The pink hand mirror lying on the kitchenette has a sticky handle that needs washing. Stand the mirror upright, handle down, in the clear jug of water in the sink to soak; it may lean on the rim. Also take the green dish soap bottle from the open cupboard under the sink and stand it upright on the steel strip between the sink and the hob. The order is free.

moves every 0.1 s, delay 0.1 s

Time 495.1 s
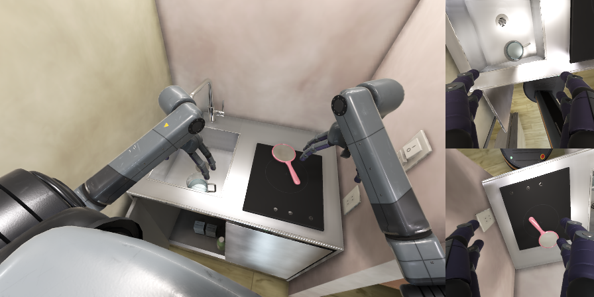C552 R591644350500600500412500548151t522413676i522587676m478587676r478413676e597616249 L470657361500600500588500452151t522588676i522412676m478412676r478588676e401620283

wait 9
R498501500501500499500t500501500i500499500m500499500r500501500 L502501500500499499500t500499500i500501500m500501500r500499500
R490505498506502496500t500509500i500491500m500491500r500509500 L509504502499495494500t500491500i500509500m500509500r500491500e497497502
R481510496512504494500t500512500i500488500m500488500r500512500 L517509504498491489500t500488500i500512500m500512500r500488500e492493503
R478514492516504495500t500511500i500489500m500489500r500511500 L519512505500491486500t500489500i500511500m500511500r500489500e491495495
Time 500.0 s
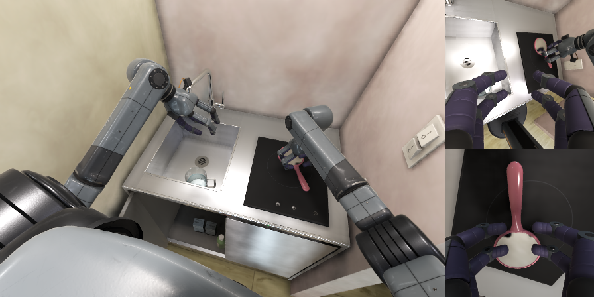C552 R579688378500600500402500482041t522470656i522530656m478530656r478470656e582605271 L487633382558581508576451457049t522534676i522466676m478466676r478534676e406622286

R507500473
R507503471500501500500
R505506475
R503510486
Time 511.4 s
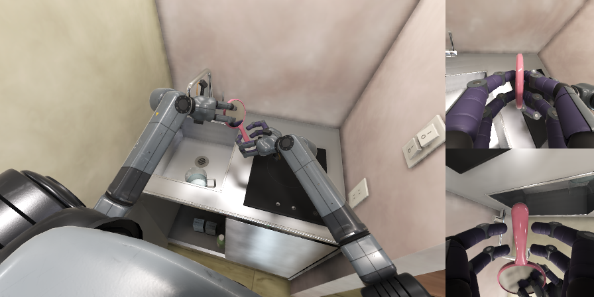C552 R523665399436543563434511425040t522470656i522530656m478529655r478471656e584622251 L508636401575553539565455439006t522512675i522486675m478487675r478512675e421632278

R502498497 L498495501
R507495492 L495489502
R513492484 L489483500500498501500
R518489474 L483480495500494504500
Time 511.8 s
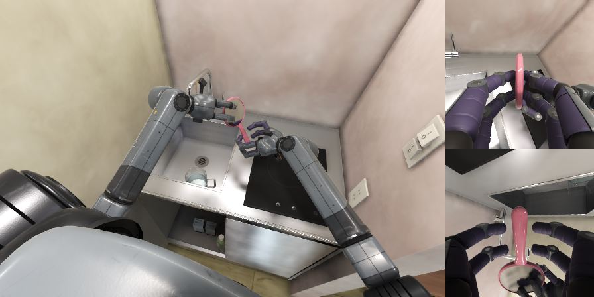C552 R525664397436543563434511425042t522469656i522530656m478530655r478470656e585622249 L507634401575553539565455439006t522512675i522486675m478487675r478512675e421632279

R518489463 L480486487501491507500
R514492454 L481497479502488510500
R507498449 L481505476502486511500
R501503448 L482507475502486511500
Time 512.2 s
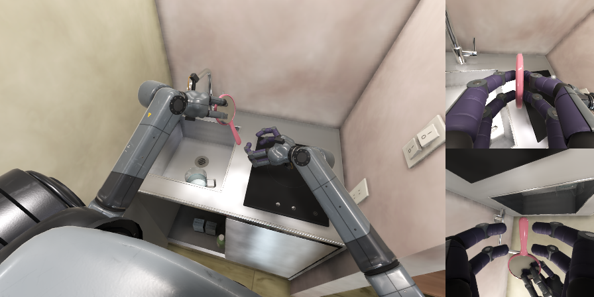C552 R532660382436544563434511426042t522469656i522530656m478530655r478470656e595625234 L498629397563560549576463448006t522512675i522486675m478487675r478512675e417632273

R498505449e510504452 L482508476502486511500
R497506449e508501452 L482508477502486511500
R498506448e510497452 L482508476501486511500
R498505448 L483508475501486511500
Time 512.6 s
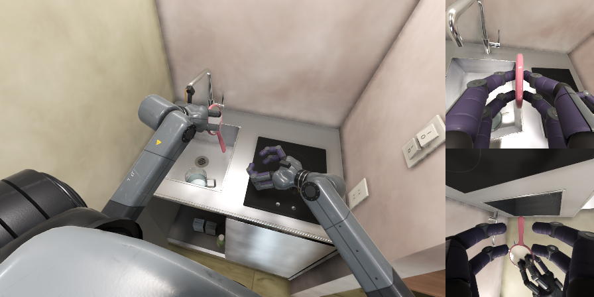C552 R532662359436544563434511426042t522469656i522530656m478530655r478470656e600627212 L489633387540567562591478465006t522512675i522486675m478487675r478512675e417632258

R497505448 L483509476502486512500e502498475
R498505448 L483510477502486512500e501496476
R497505448 L484517478502487512500e502496476
R497505449 L487530481502488512500e503495476
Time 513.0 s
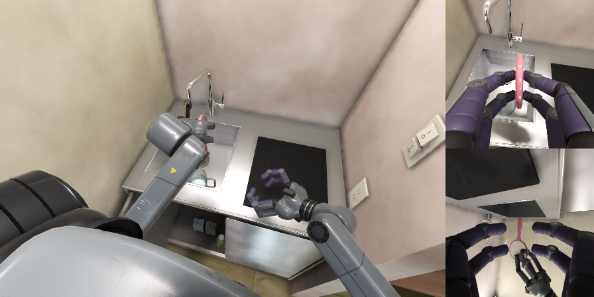C552 R531664336436544563434511426042t522469656i522530656m478530655r478470656e604622191 L480636377514570570599495485006t522512675i522486675m478487675r478512675e418631247

R498506449 L492541486501491510500e502495480
R498505449 L497546493501496508500e500496487
R497504452 L501548497500499506500e500499492
R497504457 L502547499500500506500e502500497
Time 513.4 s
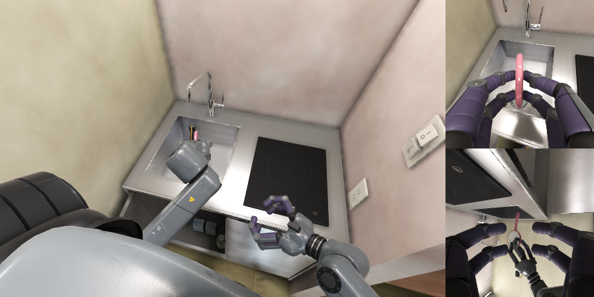C551 R530666313436544563434511426042t522469656i522530656m478530655r478470656e610611173 L476653371494569572599510498006t522512675i522486675m478487675r478512675e418629238

R498503466 L502545499500500506500e504501500
R499502477 L503542500500500507500e505503503
R499502487 L504539500500500508500e507505506
R500501495 L504537500500500509500e508505507
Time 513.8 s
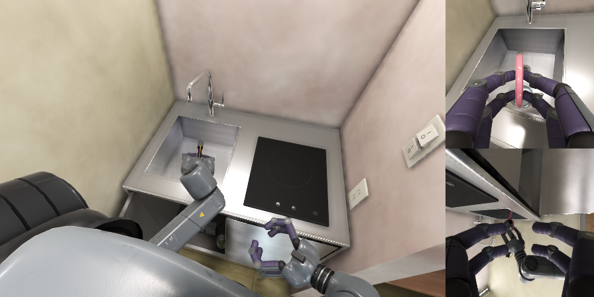C551 R529667297436543563434511426042t522469656i522530656m478530655r478470656e614600163 L477673371487568572598520498006t522512675i522486675m478487675r478512675e420630238

L504534499500501509500e508505508
L503530499500501508500e508505507
L502524499500500505500e506504506
L501517500500500503500
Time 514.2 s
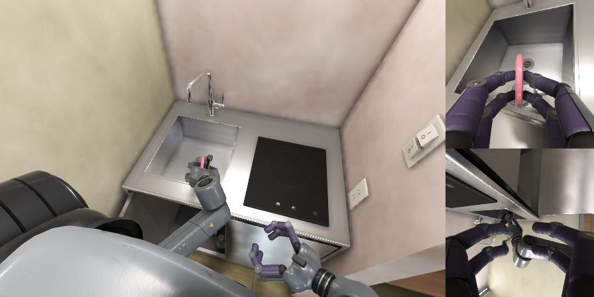C552 R529667296436543563434511425042t522469656i522530656m478530655r478470656e615598163 L478688370478566572594534498006t522512675i522486675m478487675r478512675e424632242

L500511500500500502500
hold
hold
hold
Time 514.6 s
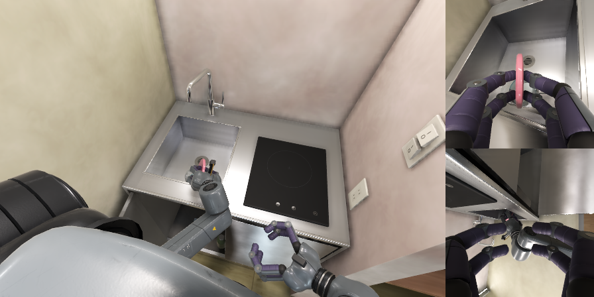C552 R529667296435543563434511425042t522469656i522530656m478530655r478470656e615598163 L478694371476565572593537498006t522512675i522487675m478487675r478512675e426633243

Lm500525488r500477488
Lt500491496i500514495m500513495r500488495
Lt499500500i500501500m500501500r500499500
L500500499t500501500i500499500m500499500r500501500
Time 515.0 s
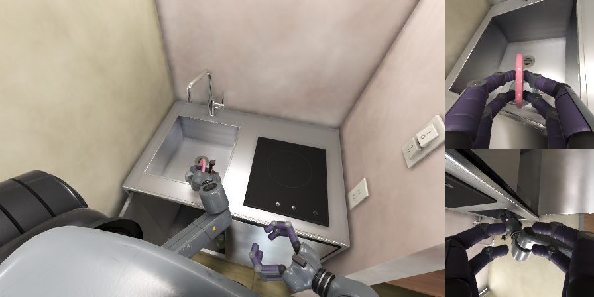C551 R529667296435543563434511425042t522469656i522530656m478530655r478470656e615598163 L478694370476565572593537498006t522512675i522486675m478487675r478512675e426633243

L500499499t500502500i500497500m500497500r500502500
L500499499t500503499i500496499m500497499r500503499
L500498499t500508500i500492500m500492500r500508500
L501496496t500519499i500484500m500484500r500516500
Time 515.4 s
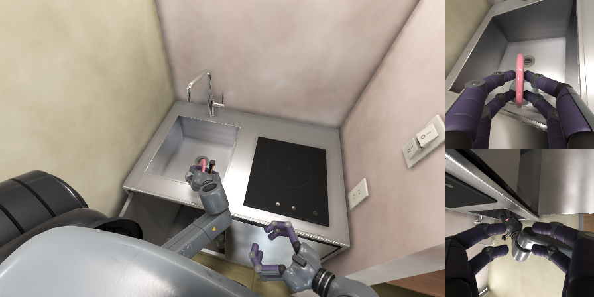C552 R529667296435543563434511425042t522469656i522530656m478530655r478470656e615598163 L478694370476565572593537498013t522515676i522484675m478484675r478515675e425633243

L503491493t500529499i500477501m500477501r500523501
L504485487t500529499i500476501m500476501r500525501
L506478481t500514500i500484500m500484500r500517500
L508474475498501500500t500503501i500492500e496494484
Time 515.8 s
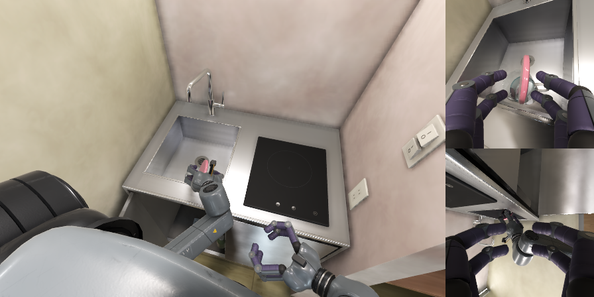C552 R529667296435543563434511425042t522469656i522530656m478530655r478470656e615598163 L479689367476565572593536498064t522544675i522462676m478462676r478537676e425632240

L510473470495501500500t500497501e496493483
L510476468491502499500e499494483
L511482467487504499500m500499500r500501500e502495484
L509488466485505499500e503496486
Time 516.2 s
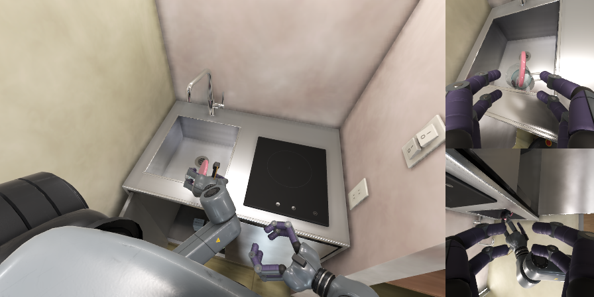C551 R529667296435543563434511425042t522469656i522530656m478530655r478470656e615598163 L483678354479570568593535493074t522547676i522454676m478454676r478546676e424629232

L507492467484505498500e504496488
L504497467483505498500e503496489
L502500467483505499500e502495490
L499504466483505499500e501494490
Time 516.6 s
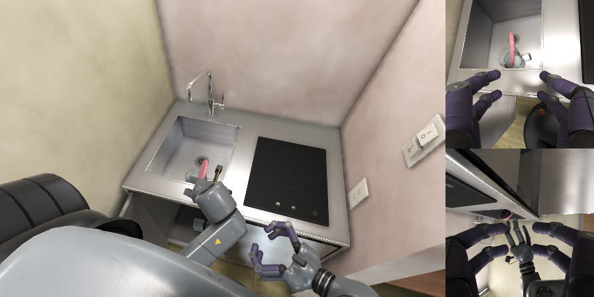C551 R529667296435543563434511425042t522469656i522530656m478530655r478470656e615598163 L486675338486585551593529477073t522546676i522454676m478454676r478546676e424627226

L496507466483505498500e499494489
L492511466483504498500e497493488
L490514466483504499500e496492489
L487517465483505499500e494490489
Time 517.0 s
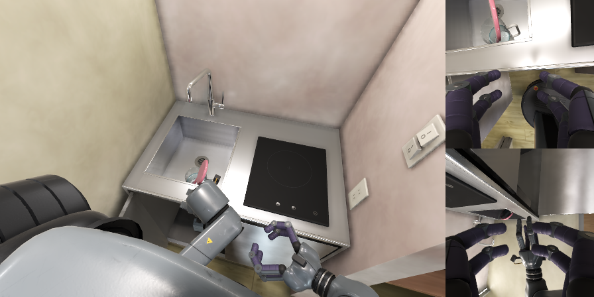C552 R529667296435543563434511425042t522469656i522530656m478530655r478470656e615598163 L485678322491595529591519464073t522546676i522454676m478454676r478546676e423623221

L484520465483505498500e492489488
L484521468485505498500
L485519472487504499500
L488515478489503499500
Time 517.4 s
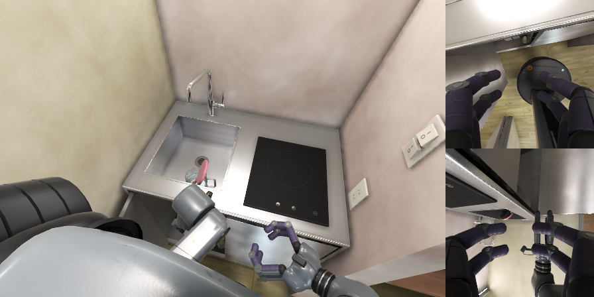C552 R529667296435543563434511425042t522469656i522530656m478530655r478470656e615598163 L479687306495600506588507454073t522546676i522454676m478454676r478546676e419618216

L492511484492502499500
L495507491495501500500
hold
L499500500
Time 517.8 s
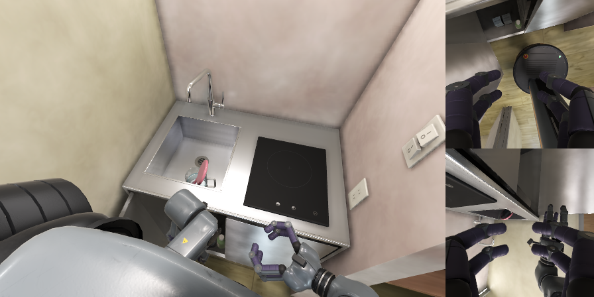C552 R529667296435543563434511425042t522469656i522530656m478530655r478470656e615598163 L475692298496600493587500450073t522546676i522454676m478454676r478546676e418616213

hold
hold
R500501500 L500501500
R500503500e499504499 L500503500e498503501
R500506500e499507499 L500506501e498507501
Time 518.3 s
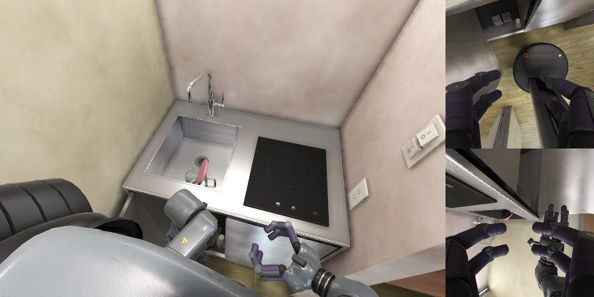C551 R529668296435543563434511425042t522469656i522530656m478530655r478470656e615598163 L475692298496600493587500450073t522546676i522454676m478454676r478546676e418616214

R499509500e500510500 L500509500e499510501
R500512500e500513500 L500512500e500513500
R500516500e500516500 L500515500e500516500
R500518500e500518500 L500518500e500518500
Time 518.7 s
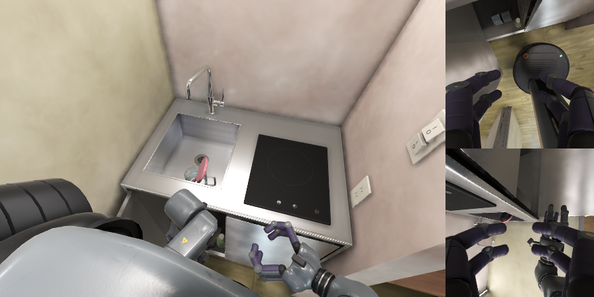C551 R529668296435543563434511425042t522469656i522530656m478530655r478470656e614598163 L475692298496600493587500450073t522546676i522454676m478454676r478546676e418615214

R500521500e500520500 L500521500e500519500
R500524500e500521501 L500524500e500520500
R500523500e500521501 L500524500e501520500
R500521500e501520501 L500521500e500520500
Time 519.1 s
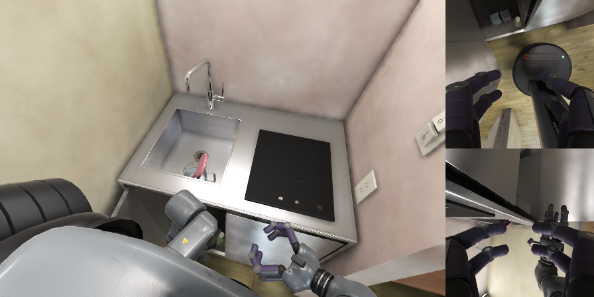C552 R529669296435543563434511425042t522469656i522530656m478530655r478470656e614598163 L475694298496600493587500450073t522546676i522454676m478454676r478546676e418615214

R500521500e501520500 L500520500e500520500
R500520500e500520500 L500520500e500520500
R500519500e500520500 L500520500e500520500
R500520500e500520500 L500520500e500520500
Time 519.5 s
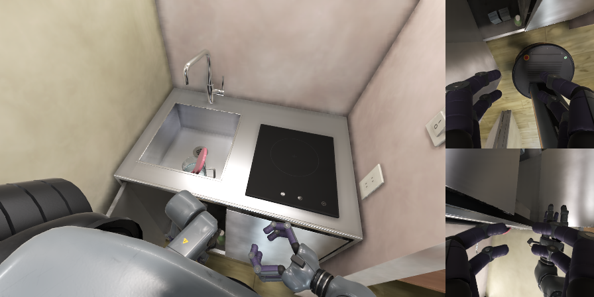C552 R529669296435543563434511425042t522469656i522530656m478530655r478470656e614598164 L475694298496600493587500450073t522546676i522454676m478454676r478546676e418615214

R500519500e500520499 L500518500e500520500
R500519500e500520499 L500519500e500520500
R500521500e500520500 L500521500e500520500
R500520500e500520500 L500520500e500520500
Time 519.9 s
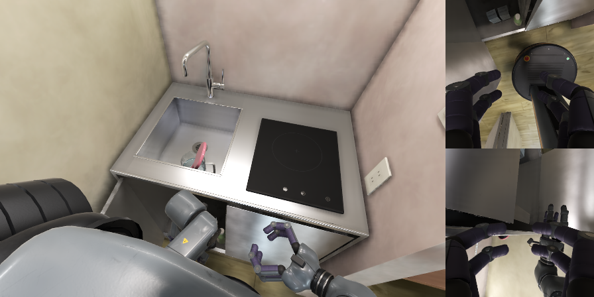C552 R529669296435543563434511425042t522469656i522530656m478530655r478470656e614598163 L475694298496600493587500450073t522546676i522454676m478454676r478546676e418615214

R500518500e500520500 L500518500e500520500
R500520500e500520500 L500520500e500520500
R500521500e500520500 L500521500e500520500
R500519500e500520500 L500520500e500520500
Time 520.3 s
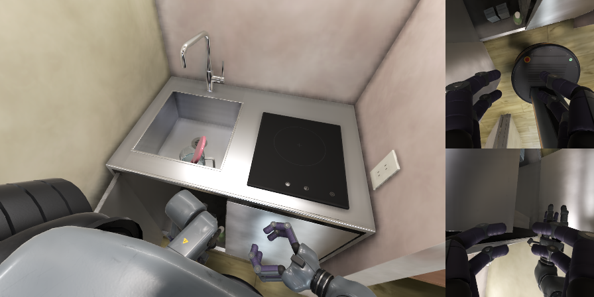C551 R529669296435543563434511425042t522469656i522530656m478530655r478470656e614598163 L475694298496600493587500450073t522546676i522454676m478454676r478546676e418615214

R500519500e500520499 L500519500e500520499
R500521500e500520500 L500520500e500520500
R500521500e500520500 L500520500e500520500
R500519500e500520500 L500519500e500520500
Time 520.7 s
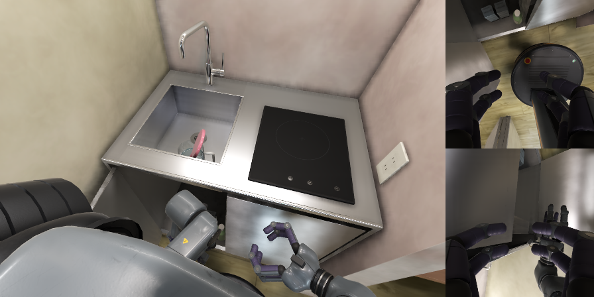C551 R529670296435543563434511425042t522469656i522530656m478530655r478470656e614598164 L475694298496600493587500450073t522546676i522454676m478454676r478546676e418615214

R500518500e500520499 L500519500e500520500
R500520500e500520500 L500521500e500520500
R500521500e500520500 L500520500e500520500
R500520500e500520500 L500519500e500520500
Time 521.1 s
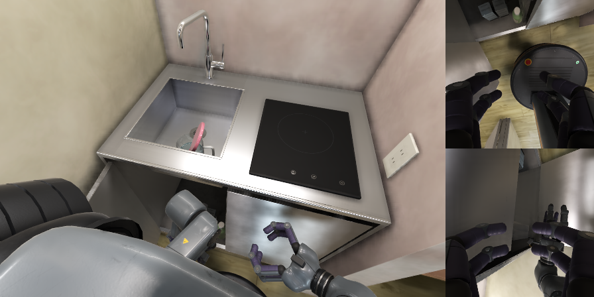C551 R529669296435543563434511425042t522469656i522530656m478530655r478470656e614598163 L475694298496600493587500450073t522546676i522454676m478454676r478546676e418615214

R500520500e500520500 L500520500e500520500
R500519500e500520500 L500520500e500520500
R500519500e500520500 L500520500e500520500
R500520500e500520500 L500520500e500520500
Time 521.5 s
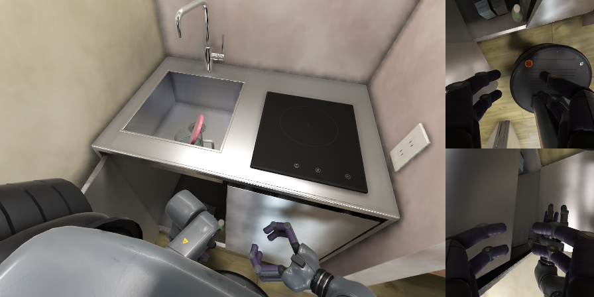C552 R529669296435543563434511425042t522469656i522530656m478530655r478470656e614598163 L475694298496600493587500450073t522546676i522454676m478454676r478546676e418615214

R500521500e500520500 L500520500e500520500
R500520500e500520500 L500520500e500520500
R500519500e500520500 L500519500e500520500
R500520500e500520500 L500519500e500520500
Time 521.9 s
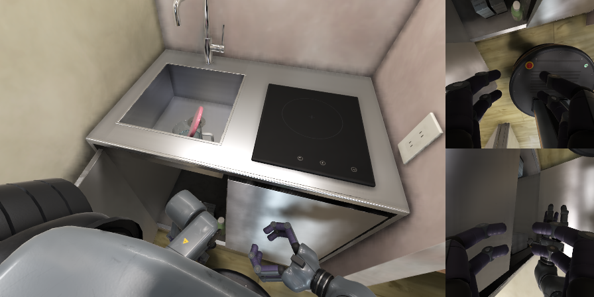C552 R529669296435543563434511425042t522469656i522530656m478530655r478470656e614598163 L475694298496600493587500450073t522546676i522454676m478454676r478546676e418615214

R500520500e500520500 L500520500e500520500
R500519500e500520500 L500520500e500520500
R500519500e500520500 L500520500e500520500
R500520500e500520500 L500520500e500520500
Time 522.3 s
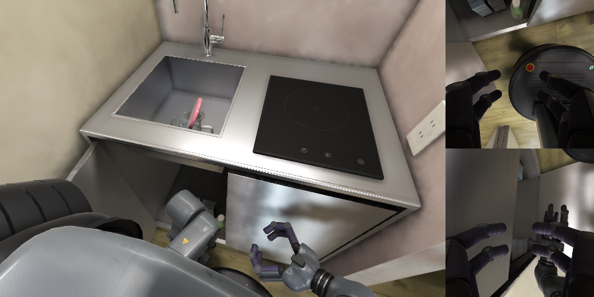C552 R529669296435543563434511425042t522469656i522530656m478530655r478470656e615598163 L475694298496600493587500450073t522546676i522454676m478454676r478546676e418615214

R500520500e500520500 L500519500e500519500
R500519500e500519500 L500518500e500519500
R500516500e500518499 L500516500e499519499
R500513500e500518498 L500513500e499519499
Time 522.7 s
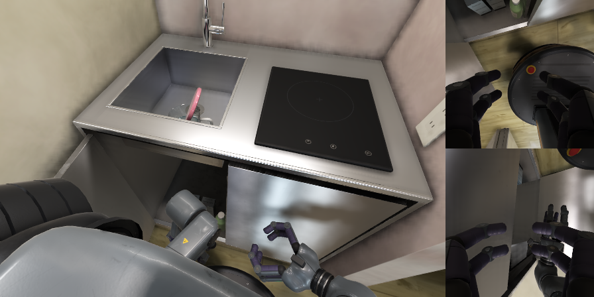C552 R529669296435543563434511425042t522469656i522530656m478530655r478470656e615598163 L475693298496600493587500450073t522546676i522454676m478454676r478546676e418615214

R500510500e500513498 L500510500e500514500
R500507500e500508500 L500507500e500508500
R500504500 L500504500
hold
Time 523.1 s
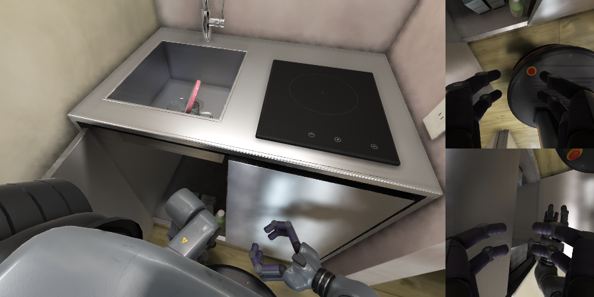C552 R529667296435543563434511425042t522469656i522530656m478530655r478470656e615598163 L475692298496600493587500450073t522546676i522454676m478454676r478546676e418616214

hold
hold
L500506505500502499500
L500512510499505497500
L501520517497509496500
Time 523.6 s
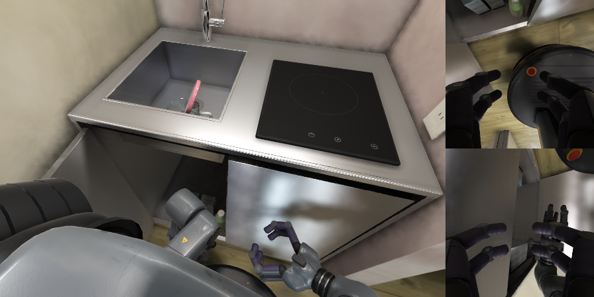C551 R529668296435543563434511425042t522469656i522530656m478530655r478470656e615599163 L475693299496600493586500449073t522546676i522454676m478454676r478546676e418617215

L502527523497512495500
L502532529497514493500
L503535533498515492500
L504536535499516492500
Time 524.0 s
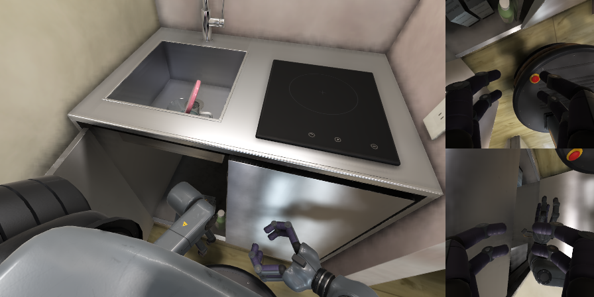C551 R529668296436543563434511425042t522469656i522530656m478530655r478470656e615599163 L476704308503599488576490435073t522546676i522454676m478454676r478546676e417624226

L504536536500516491500
L505535536501516491500
L506534535502515491500
L507532534503515491500e499507536
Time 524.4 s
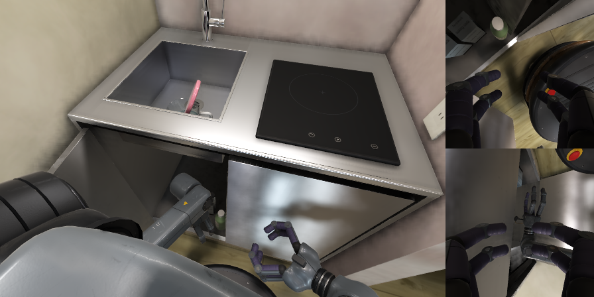C552 R529668296436543563434511425042t522469656i522530656m478530655r478470656e615599163 L478721324512598485555481419073t522546676i522454676m478454676r478546676e417630244

L506529532505515492500
L506526529505516492500
L507524526505516491500
L507520523506515491500
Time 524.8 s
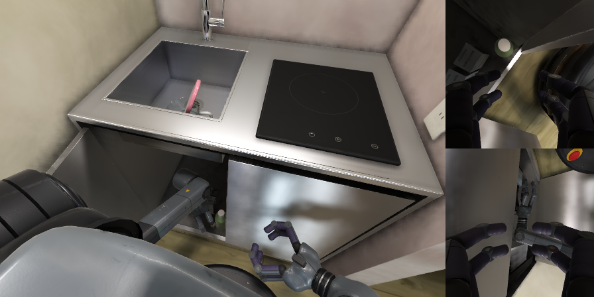C552 R529667296436543563434511425042t522469656i522530656m478530655r478470656e615598163 L481734339520597486532480407073t522546676i522454676m478454676r478546676e418633260

L507517520506514492500
L506515518507515492500
L506512515507515492500
L507510512506515492500
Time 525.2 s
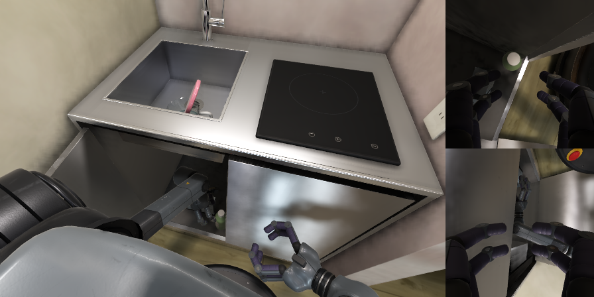C552 R529667296436543563434511425042t522469656i522530656m478530655r478470656e615598163 L485742349530595488506486401073t522546676i522454676m478454676r478546676e420633270

L506507510506515493500
L505505507506513494500
L505503505505511494500
L503502503503508496500
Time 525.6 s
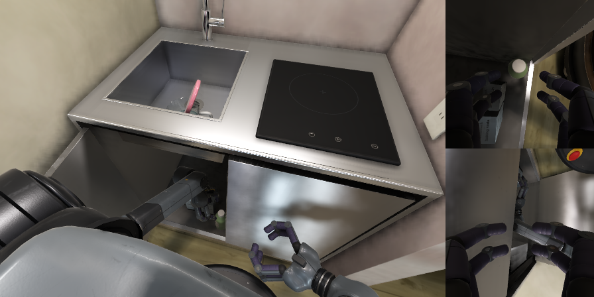C552 R529667296436543563434511425042t522469656i522530656m478530655r478470656e615599163 L488745353537592489483495402073t522546676i522454676m478454676r478546676e420632275

L502500502502505497500
L501500501501503498500
hold
hold
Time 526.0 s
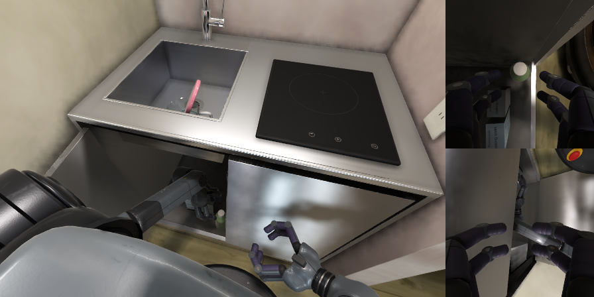C552 R529667296435543563434511425042t522469656i522530656m478530655r478470656e615599163 L489746354541591489474500404073t522546676i522454676m478454676r478546676e420632277

hold
L503507499
L506515498
L510523497
